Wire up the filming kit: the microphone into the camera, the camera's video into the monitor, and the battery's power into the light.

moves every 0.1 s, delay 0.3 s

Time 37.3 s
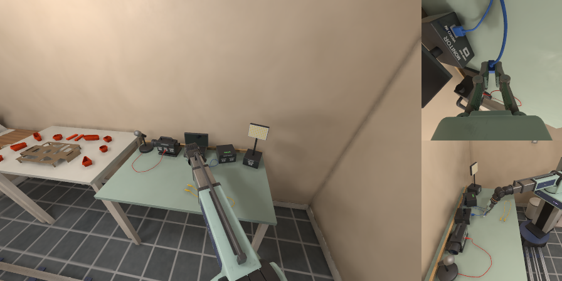C535 R462682446491584553471549418011e479633394

R466500513520523479500
R466501513520523479500
R466501514520523479500
R464502515520523480500
R462503517520523480500
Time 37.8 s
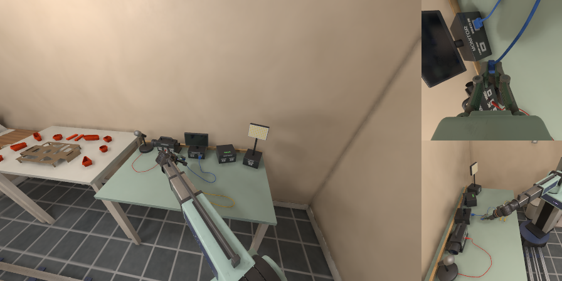C535 R447682452538561569468579448011e443643391

R459505520519523479500
R456507522518522480500
R452510526516520482500
R454513528513516486500
R465514527508510491500
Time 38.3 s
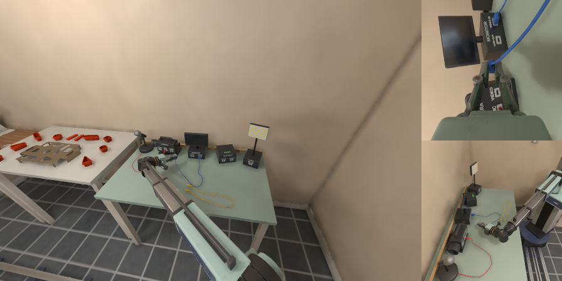C535 R430683460576523561485597483011e407663404

R479514522504505495500
R492509513
hold
hold
hold
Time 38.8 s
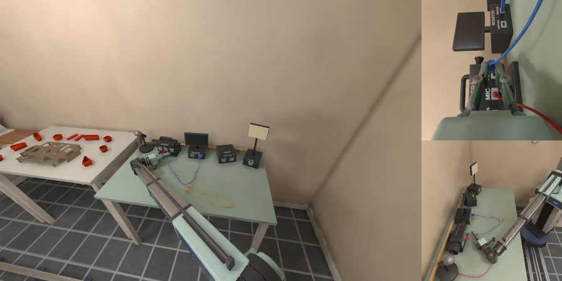C535 R415689471588500547500600500011e381682425

R500500501
R501500506
R502501511
R503501515
R504501516
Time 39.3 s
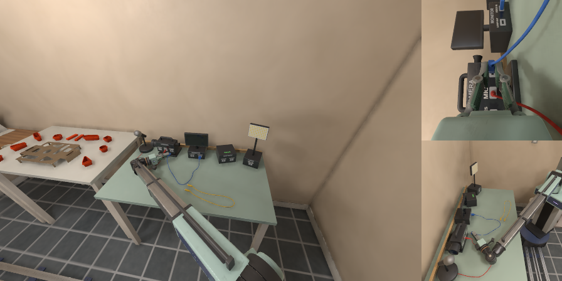C535 R415689472588500547500600500011e380683427

R503500513
R503500510
R502500508
R502501509
R502501510
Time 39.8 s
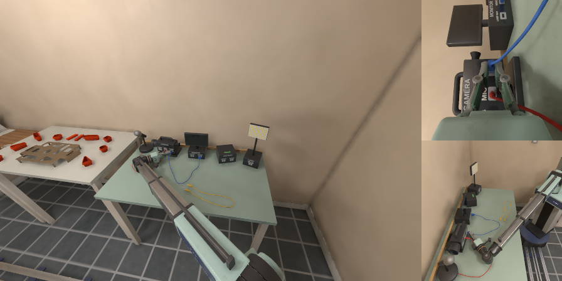C535 R416689478588500547500600500011e381683432

R503501511500499500500
hold
R502500509
hold
hold
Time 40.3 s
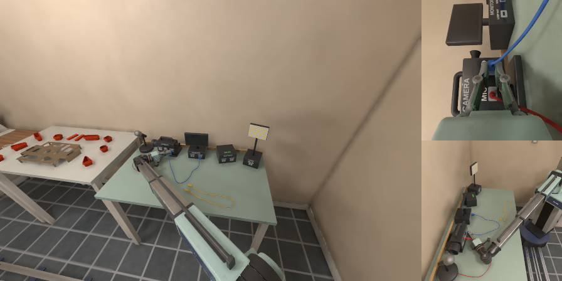C535 R417689481589500546500600500011e382684435

R500500502
R500500497
R500500497
R500500497
hold
hold
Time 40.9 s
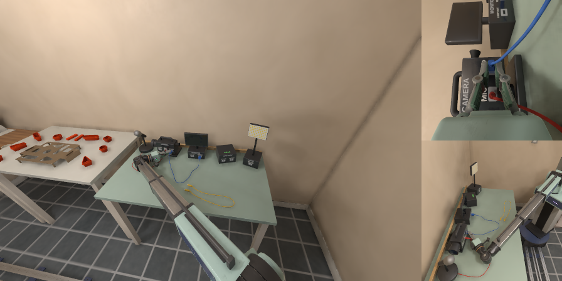C535 R416689480588500547500600500011e382683434

R500500500500500500500
hold
hold
hold
R499500499500500500513
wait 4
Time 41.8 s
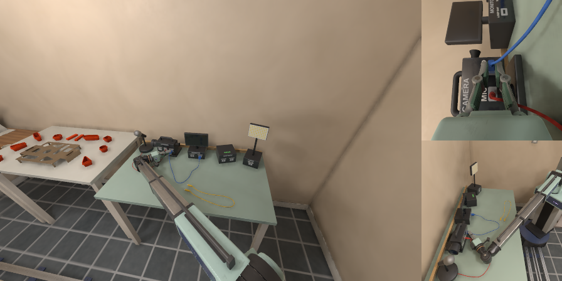C535 R416689480588500548500600500019e382684434

hold
R493499491
R485496480
R477488466499499502500
R477478457497497505500
R492470450493492512500
R512467449489487518504
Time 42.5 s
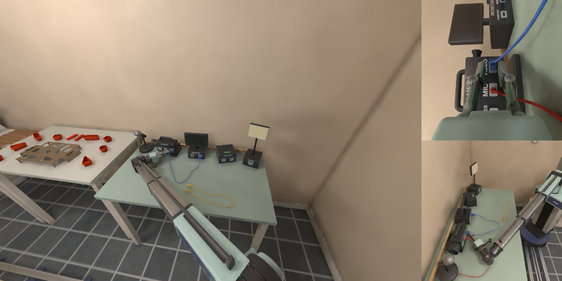C535 R413688476588500548500600500024e380683431

R530472453486484523500
R538481459484482526500
R539489465484481526500
R539493469484481527500
R538497471484481526500
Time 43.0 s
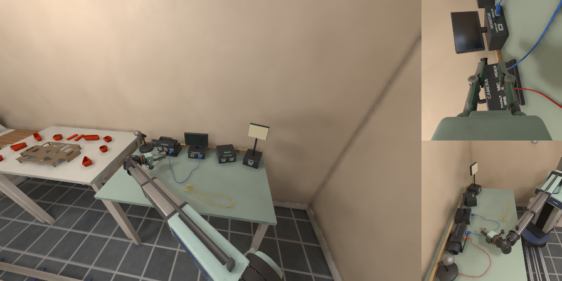C535 R415676455576527560478596484024e386660406

R538499473483481527500
R537501474484480527500
R537502475484480527500
R536505475484481526500
R537506474484481526500
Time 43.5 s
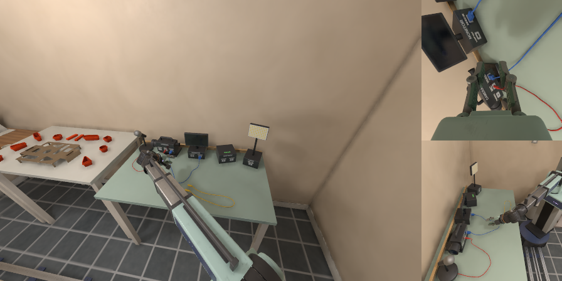C535 R432674441536567564451573452028e423637385

R538509473484481527500
R540510472483481527500
R542514469483481527500
R544518465484481526500
R544522461487484523500
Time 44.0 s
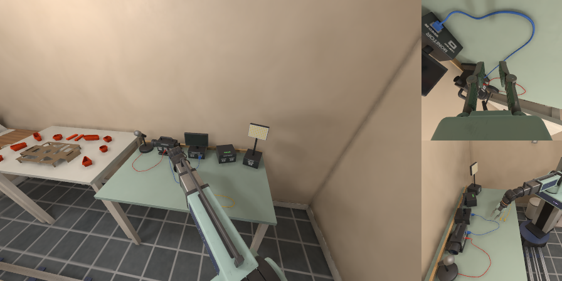C535 R449677428486586549447536423028e463628378

R540525461490487518500
R530523466494492510500
R520519474497496505500
R510512484
hold
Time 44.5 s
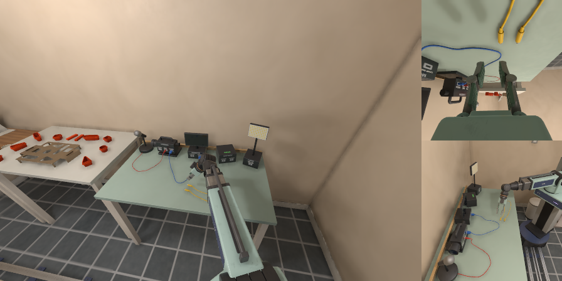C535 R467686412447581524462502408028e500637375

hold
hold
R495507503
R491514505499499499500
R488521506
R488523505
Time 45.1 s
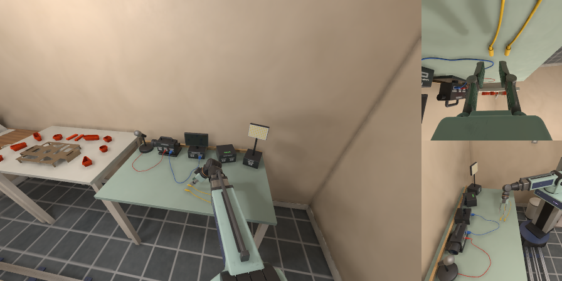C535 R471690407444580522464500407028e506642370

R490521504
R493517503
R497511501
R499506500
hold
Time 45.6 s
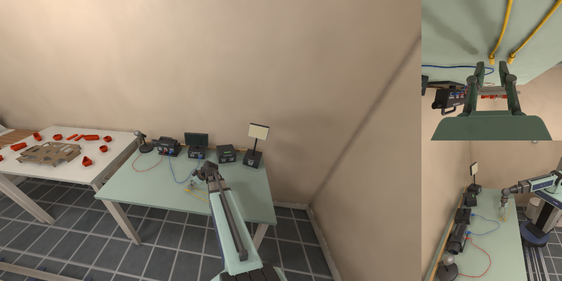C535 R467698409445581520465499406028e502648373

hold
R500500500500500500472
hold
hold
hold
hold
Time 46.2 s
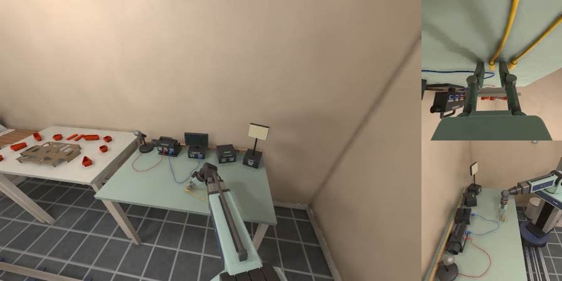C535 R466701409445581520465500406028e501651373

hold
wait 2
R503491504
R508482508500501500500
R521475515500504500500
R535474522500508500500
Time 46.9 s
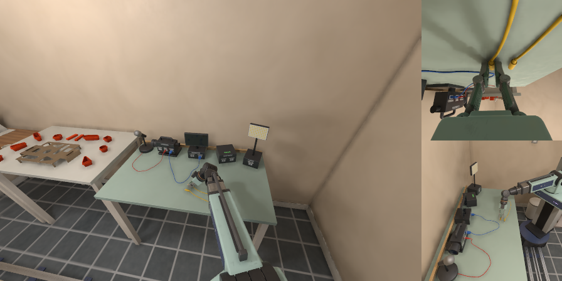C535 R466701409445581520465500406011e501651373

R549477528500514500500
R558482531501521500500
R563488531501528500500
R564492530501532500500
R562496530500534500500
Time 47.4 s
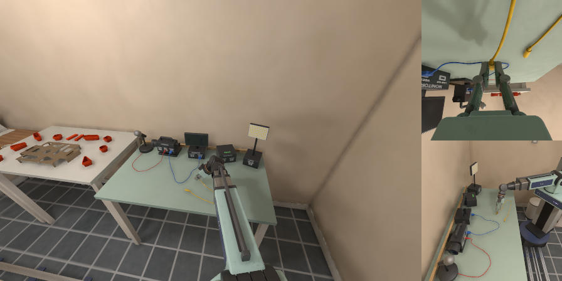C535 R480691418448581527454499411011e510643377

R560498530500534499500
R560500530500535499500
R562502531501534499500
R564505533501532499500
R564508534501529499500
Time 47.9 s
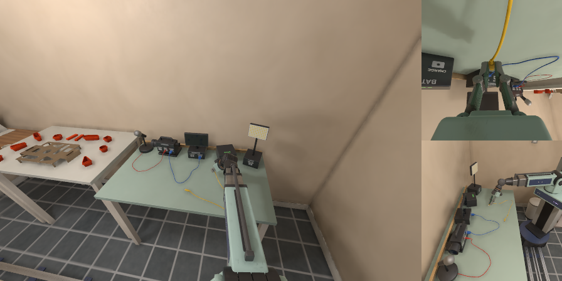C535 R508688431466581548418499443011e525640378

R559511534500522500500
R551513531500515500500
R537515526500508500500
R524514520500504499500
R511509512
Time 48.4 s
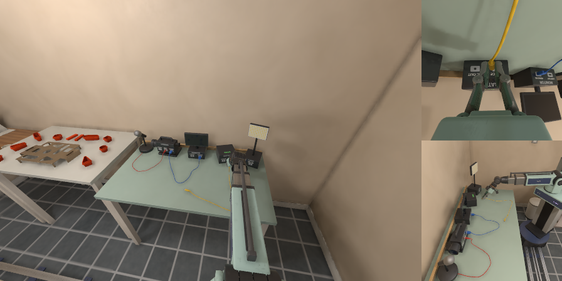C535 R536691445490581558401499483011e537642386

hold
hold
hold
hold
hold
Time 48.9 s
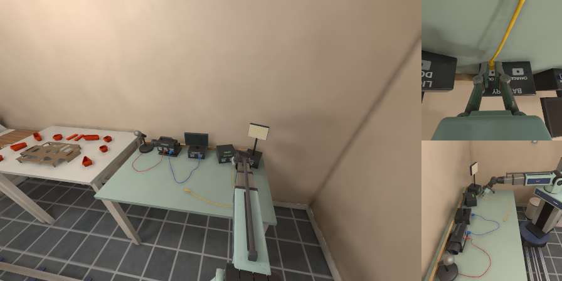C535 R544695451493581558401500488011e544646394

R500500501
R499500506498500500500
R498500512497499500500
R498500517497499500500
R498500518498499500500
R498500514
R498500510
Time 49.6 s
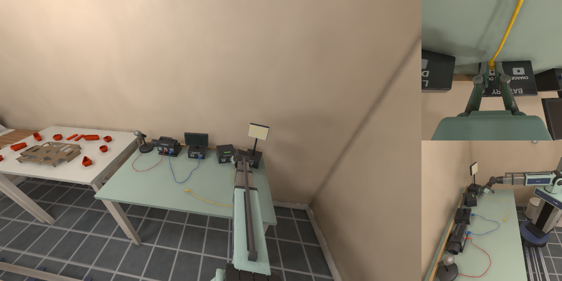C535 R544695454493582557401500488011e543646396

R499500507
R499500506
R499500507
R499500508
R499500509
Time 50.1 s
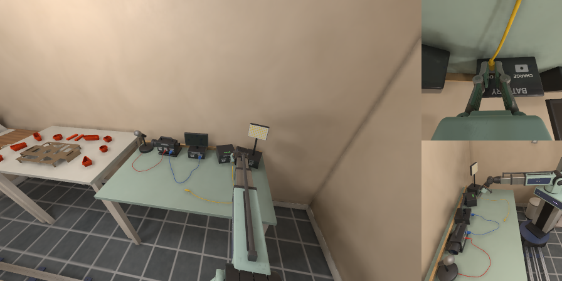C535 R543695459493583555401500487011e543645403

R499500510
hold
R499500508
hold
hold
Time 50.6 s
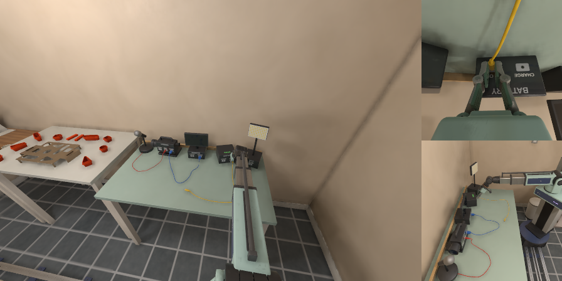C535 R543695461493584554401500487011e543645405

R500500501
R500500497
hold
R500500497
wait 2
R500500500500500500500
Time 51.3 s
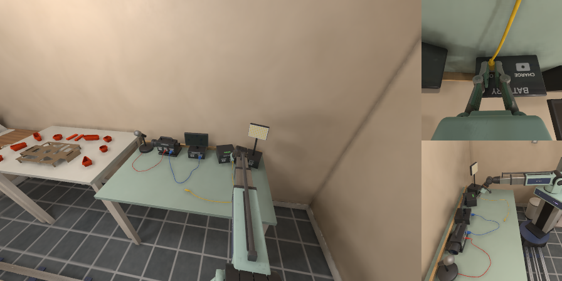C535 R543695461493583556401500487011e543645404

hold
hold
hold
R500500500500500500517
hold
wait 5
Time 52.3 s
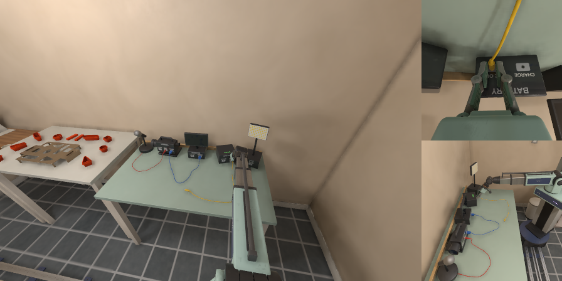C535 R543695461493582556401500487024e543646404

hold
hold
hold
R499499499499500500500
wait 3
R500492492
R497482482
R488470469500497500500
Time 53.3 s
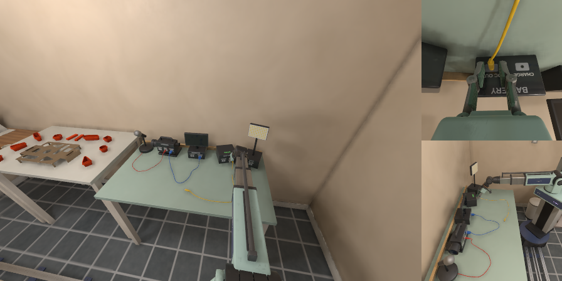C535 R543695460493583555401500487028e543645404

R475465461500493500500
R459467457500487500500
R447472455501481500500
R438480456501474501500
R434486456501469501500
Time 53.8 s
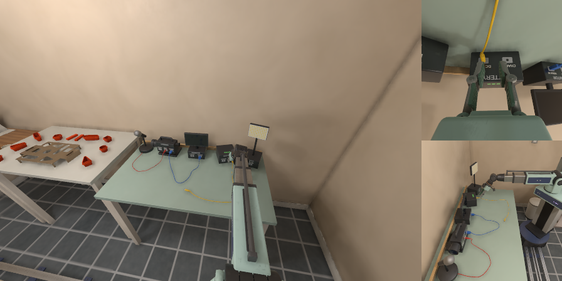C535 R537684449490583555402500482028e540637395

R431492458500465501500
R430497459501463501500
R430502459501463501500
R430506458501464502500
R432511456500467502500
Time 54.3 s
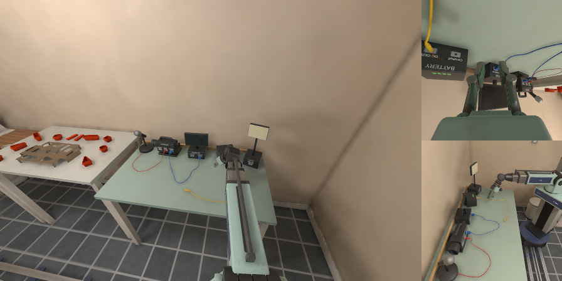C535 R508677430468582546418500442028e527630380

R436516455500472501500
R445522454500478501500
R456525454500485501500
R472525461500491501500
R486520470
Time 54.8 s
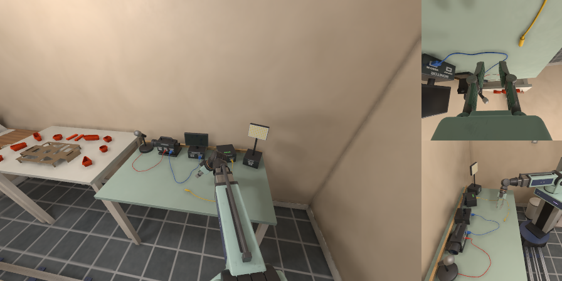C535 R478681411448582526456500410028e511633373

R495513483
hold
hold
hold
hold
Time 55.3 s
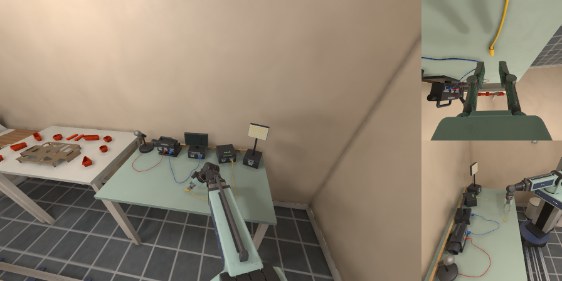C535 R468690397445581520466500406028e503641362

R496506502
R491514504500501500500
R487521506
R487524506
R490521504
R494517502
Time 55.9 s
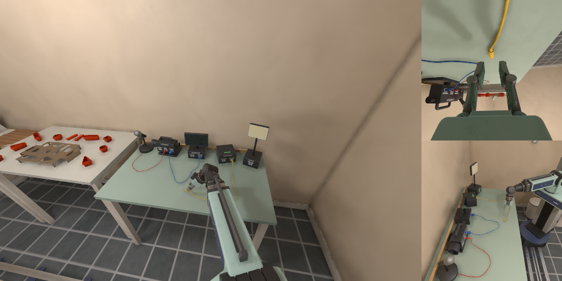C535 R466693398445581521465500406028e502643362

R497510501
R499505501
hold
hold
R500500500500500500472
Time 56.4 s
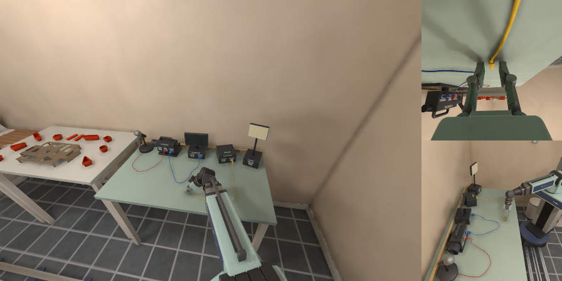C535 R462701400445581521465500406028e499650364

hold
hold
hold
hold
hold
hold
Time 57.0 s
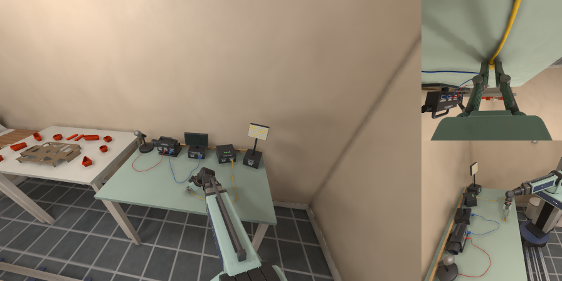C535 R462701400445581521465500406011e499650364

hold
R504491503
R511482508500501500500
R528475515500505500500
R544474521500510500500
R560478525500518500500
R568483527500526500500
R569488526500532500500
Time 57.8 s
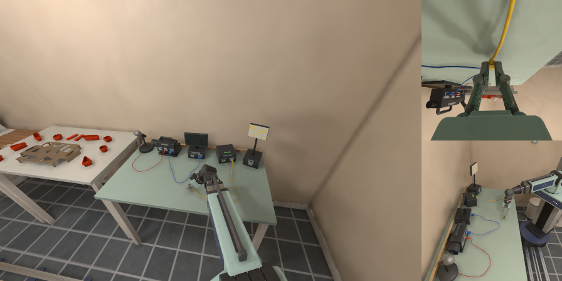C535 R466696402446581522463500407011e502646366

R566492524500535499500
R562495522500537499500
R558497521500538499500
R556498520501538500500
R555499520501538499500
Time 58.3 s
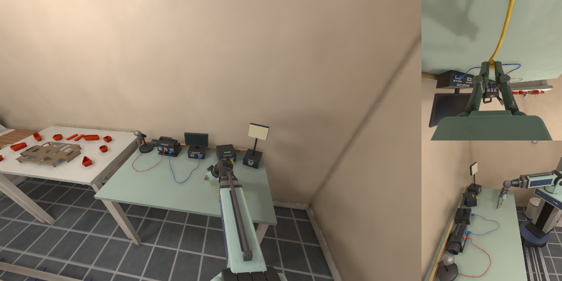C535 R495688413457581540431499428011e519640365

R555501520501538499500
R556501521500538499500
R558503522500538500500
R562504524500537500500
R567506526500536499500
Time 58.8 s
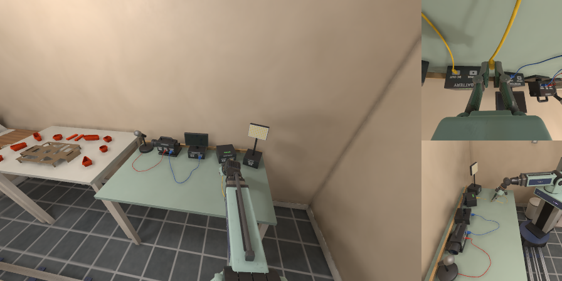C535 R521687422487581557403500478011e527639364

R570508528500532499500
R569510527500525499500
R563512525500518499500
R549513520500510499500
R534513515
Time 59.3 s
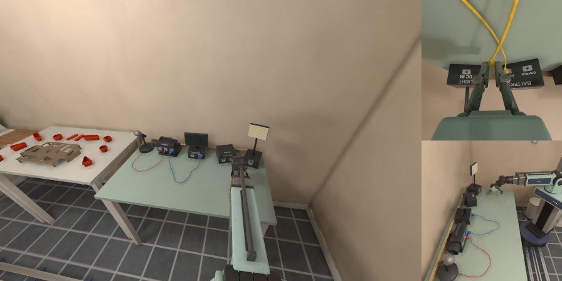C535 R549689432518581555405500532011e536641376

R519509509
hold
R502501501501501500500
R500500500
hold
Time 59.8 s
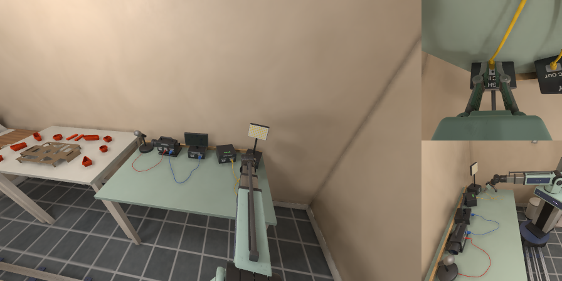C535 R570695440527581551412500547011e549645386

hold
R501500506
R503500512
R505500516
R506500515
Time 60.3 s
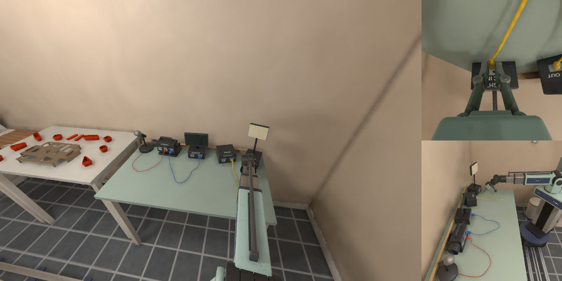C535 R570695440528581552412500547011e549646386

R505500512
R504500509
R503500506
R503499505
R503499506
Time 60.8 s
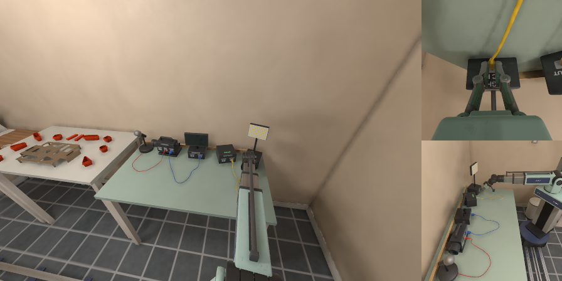C535 R573695446528581552412500547011e551646392

R503500507
R504500508
R504500509
R504500509
hold
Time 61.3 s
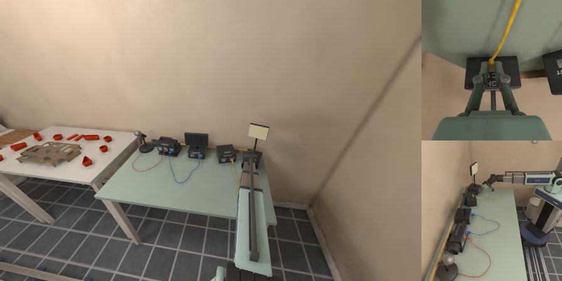C535 R573695448527582551412500547011e552646395

hold
R500500501
R499500497
R498500496
hold
R499499496499500500500
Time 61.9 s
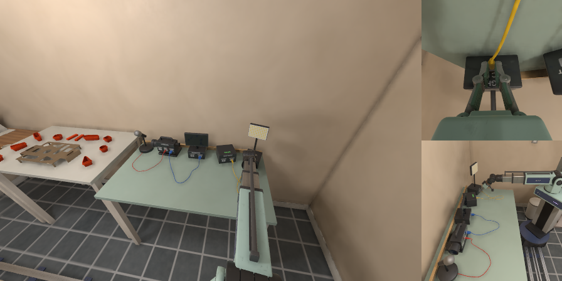C535 R574695449527582551412500547011e552646396

hold
hold
R500499500500500500500
hold
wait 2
R500500500500500500517
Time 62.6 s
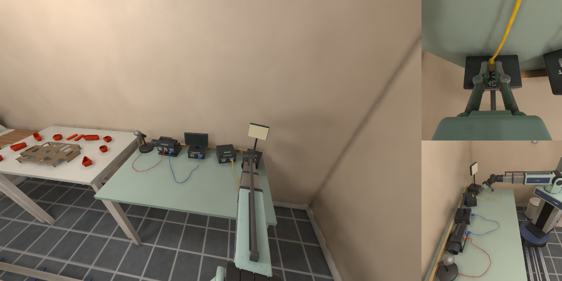C535 R574695448528581552412500547011e552646394

hold
hold
hold
R499499499
R497493494
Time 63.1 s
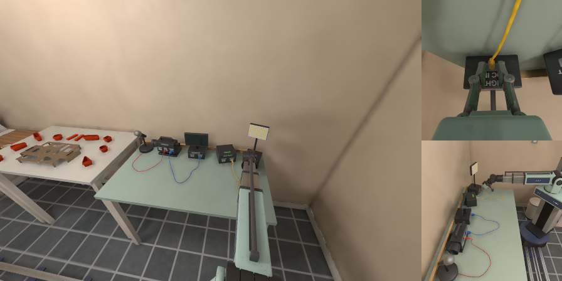C535 R574695449528581552412500547028e552646395

R493486487500500500522
R489475478
R485466471
R483462466
R481462465501500499500
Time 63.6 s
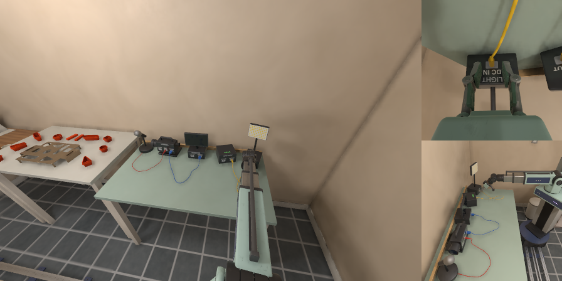C535 R572692446528581552412500547048e551644393

R484469469
R487477476
R493486485
hold
hold
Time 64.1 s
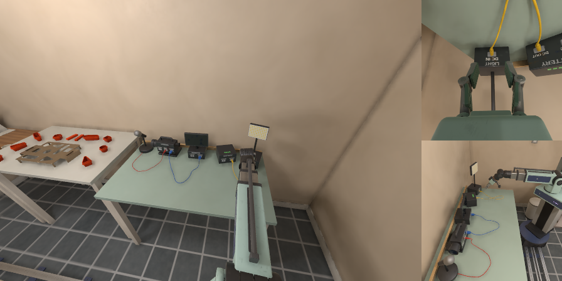C535 R565676432529580553412501547050e544631378

hold
hold
hold
hold
hold
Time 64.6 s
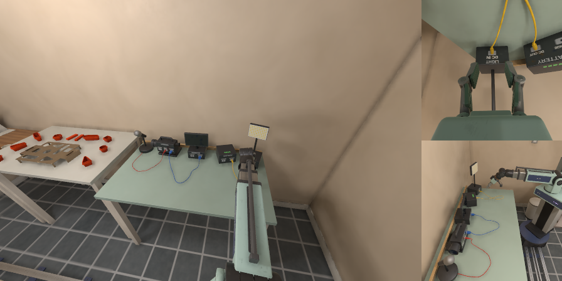C535 R563674429529580553412501547050e542628374

hold
hold
hold
hold
hold
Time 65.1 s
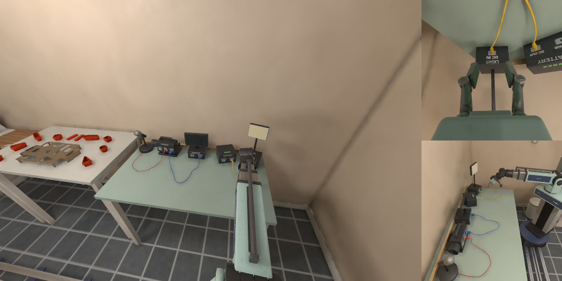C535 R563674429529580553412501547050e542629374

done
